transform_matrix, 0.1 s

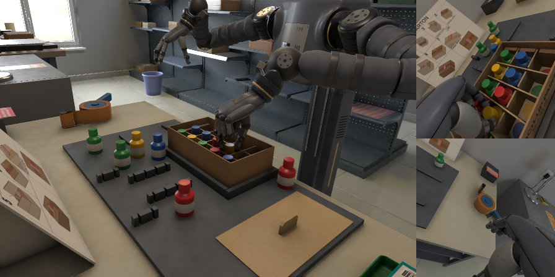R 472 -246 191, 0 0 -100, 100 0 0, 96, tips 15 -12 123, 21 106 124, 4 106 125, -13 107 122, -28 104 102. L 508 289 86, 3 0 -100, -96 27 -3, 10, tips 15 -29 124, 15 -62 125, 7 -45 63, -10 -43 56, -22 -42 51. Base. Camera 824 847 386, -38 -83 -41, -91 41 3
right matrix: 0.000 1.000 -0.001 0.472 1.000 0.000 0.000 -0.246 0.000 -0.001 -1.000 0.191; gripper: 0.096; thumb: 0.015 -0.012 0.123; index: 0.021 0.106 0.124; middle: 0.004 0.106 0.125; ring: -0.013 0.107 0.122; little: -0.028 0.104 0.102
left matrix: -0.272 -0.962 0.027 0.508 -0.962 0.272 0.001 0.289 -0.008 -0.025 -1.000 0.086; gripper: 0.010; thumb: 0.015 -0.029 0.124; index: 0.015 -0.062 0.125; middle: 0.007 -0.045 0.063; ring: -0.010 -0.043 0.056; little: -0.022 -0.042 0.051
base: 0.000 0.000 0.000

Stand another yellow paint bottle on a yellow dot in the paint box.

left matrix: -0.272 -0.962 0.025 0.509 -0.962 0.272 0.001 0.289 -0.008 -0.024 -1.000 0.087; gripper: 0.011; thumb: 0.015 -0.028 0.124; index: 0.015 -0.064 0.125; little: -0.021 -0.041 0.052
